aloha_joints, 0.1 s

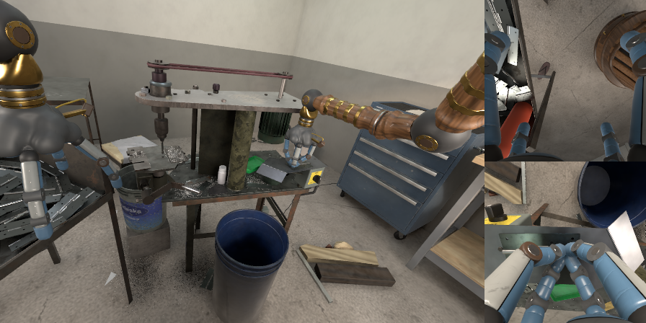R joints 69 36 -77 79 35 -89 -41, 628 -478 192, 0 0 -100, 71 70 0, 2, tips 0 -11 178, 12 -1 179, -1 11 179, -11 0 179. L joints 83 51 -108 121 48 -97 131, 494 321 322, 0 0 -100, 0 -100 0, 195, tips 0 110 179, 110 0 179, 0 -110 179, -110 0 179. Torso joints 518. Camera 18 190 643, 73 -47 -49, -47 -87 14
[1.450, 0.885, -1.880, 2.109, 0.836, -1.693, 2.294, 1.00, 0.000, 0.110, 0.179, 0.110, 0.000, 0.179, 0.000, -0.110, 0.179, -0.110, 0.000, 0.179, 1.212, 0.630, -1.342, 1.379, 0.615, -1.548, -0.716, 0.01, 0.000, -0.011, 0.178, 0.012, -0.001, 0.179, -0.001, 0.011, 0.179, -0.011, 0.000, 0.179, 0.518]

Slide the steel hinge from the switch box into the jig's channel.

[1.451, 0.885, -1.881, 2.110, 0.835, -1.693, 2.294, 1.00, 0.000, 0.110, 0.179, 0.110, 0.000, 0.179, 0.000, -0.110, 0.179, -0.110, 0.000, 0.179, 1.227, 0.631, -1.343, 1.412, 0.613, -1.573, -0.711, 0.00, 0.000, 0.001, 0.171, -0.008, 0.000, 0.167, 0.000, -0.008, 0.168, 0.008, 0.000, 0.167, 0.518]
